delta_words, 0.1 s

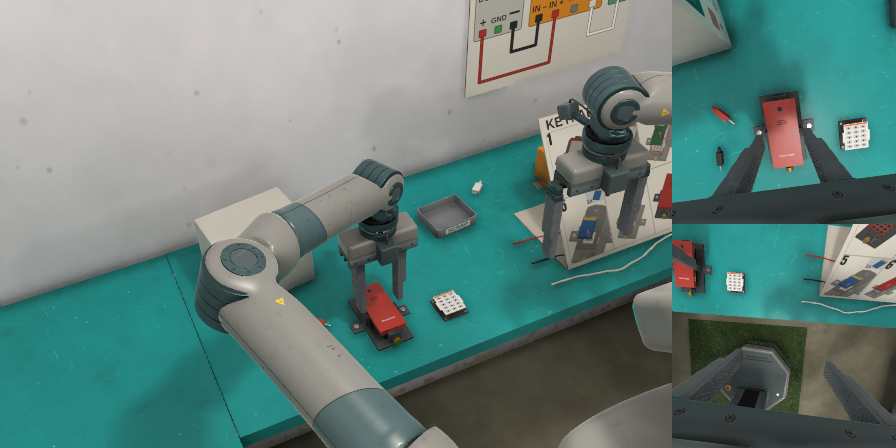R 353 862 945, 0 100 0, 94 0 33, 128. L 18 1036 997, 0 100 0, 92 0 40, 62. Camera 1097, -4 65 76, 100 6 0

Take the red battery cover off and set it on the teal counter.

R right 0 tipaway 0 L left 1 down 14
